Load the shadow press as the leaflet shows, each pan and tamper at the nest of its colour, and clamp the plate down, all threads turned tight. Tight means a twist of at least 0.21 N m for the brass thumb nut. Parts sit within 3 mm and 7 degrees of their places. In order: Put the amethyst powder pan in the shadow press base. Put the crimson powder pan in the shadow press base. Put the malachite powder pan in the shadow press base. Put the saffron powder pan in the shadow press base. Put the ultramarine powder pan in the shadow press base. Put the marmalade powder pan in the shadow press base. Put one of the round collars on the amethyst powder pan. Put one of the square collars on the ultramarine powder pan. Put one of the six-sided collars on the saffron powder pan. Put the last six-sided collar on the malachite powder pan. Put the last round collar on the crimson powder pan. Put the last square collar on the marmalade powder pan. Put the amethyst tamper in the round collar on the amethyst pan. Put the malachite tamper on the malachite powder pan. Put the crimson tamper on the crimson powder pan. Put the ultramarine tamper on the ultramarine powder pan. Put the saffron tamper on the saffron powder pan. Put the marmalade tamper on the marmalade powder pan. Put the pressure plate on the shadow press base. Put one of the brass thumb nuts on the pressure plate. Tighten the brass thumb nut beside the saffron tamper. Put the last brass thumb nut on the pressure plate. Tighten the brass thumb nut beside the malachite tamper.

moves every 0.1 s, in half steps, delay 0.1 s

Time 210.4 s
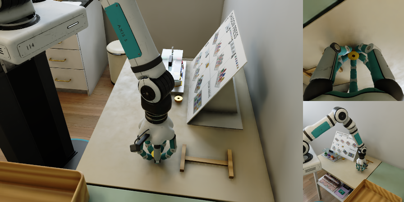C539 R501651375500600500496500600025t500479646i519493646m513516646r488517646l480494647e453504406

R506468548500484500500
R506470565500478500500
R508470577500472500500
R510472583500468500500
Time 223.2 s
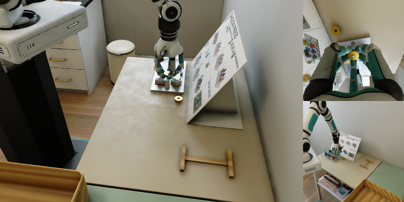C539 R513636462500600500481500598025t500479646i519493646m513516647r488517647l480494646e455489455

R496496498500602500500
R498496499500602500500
R496496498500602500500
R496496498500602500500
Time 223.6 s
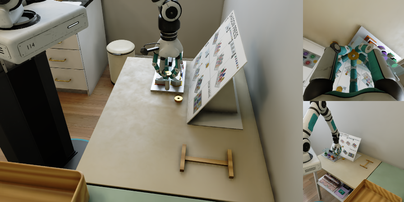C539 R513636462500600500556500583025t500479646i519493646m513517647r488517647l480494646e455489455

R496496498500602500500
R496496498500602500500
R496496498501602498500m491490493l513502494
R496496498501602498500
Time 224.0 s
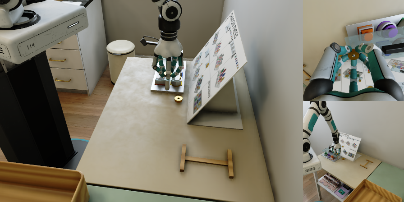C539 R513636462500600500598500519025t500479646i520494646m513517647r488517647l480494646e455490455

R496496498502602501500
R498496499502602501500
R496496498500602500500
R496496500500602500500
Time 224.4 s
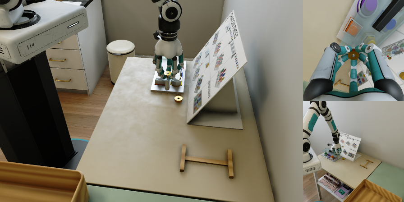C539 R514636462500600500583500444025t500479646i520493646m513517647r488517647l480494647e455490455

R496496500500602500500
R496496498500602500500
R497496501500602500500
R497496501500602500500
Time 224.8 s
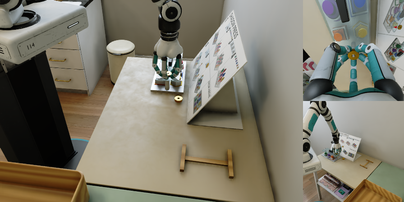C539 R513636462500600500519500402025t500479646i520493646m513517646r488517647l480494647e455490455

R498496499500602500500
R498496499501602498500
R498494499501602498500i489505494m491491494r507489494l513501494
R498494499500602500500
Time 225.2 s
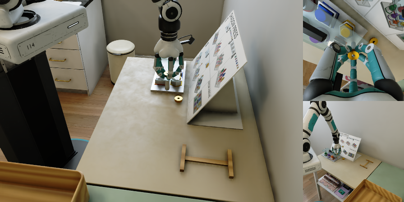C539 R513636462500600500436501423025t500479646i520493646m512517646r488517647l480494647e455489455

R497496501500588500500
R497496501500550500500
hold
hold
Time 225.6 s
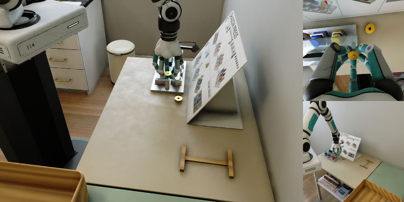C539 R513636462500600500406500465025t500479646i520494646m512517646r488516647l480493647e455490455

hold
hold
R498494499t500506497i493503496m495493496r505493496l509502496
R498494499500498500500t500501499i498501499m499498499r501498499l502500499
R498494499500488500500t500499500i501500500m500501500r500501500l499500500
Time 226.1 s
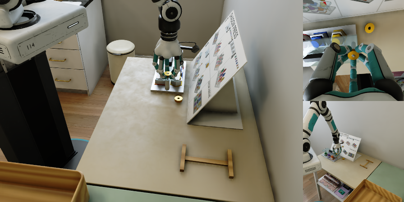C539 R513636462500600500406500465026t500479646i520494646m512517647r488517647l480493647e455490455

R498494499501470498500m500501500
R498496499501440498500t500499500i501499500m500501500r500501500l499500500
R496498498498414499500m501500500
R496498498498402499500t500497500i503498500m502502500r499502500l497499500
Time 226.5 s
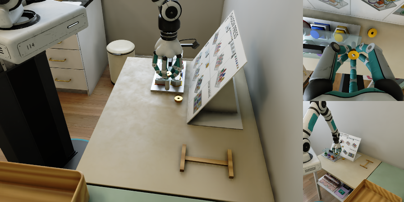C539 R514635462501600500430500428030t500477647i522493647m513519647r486518648l478492647e455489455

R497498501500400500500r498502499l497499499
R498498499500400500500
R496498498500400500500i501500500r499502500
R496498498500400500500r499501500l499500500
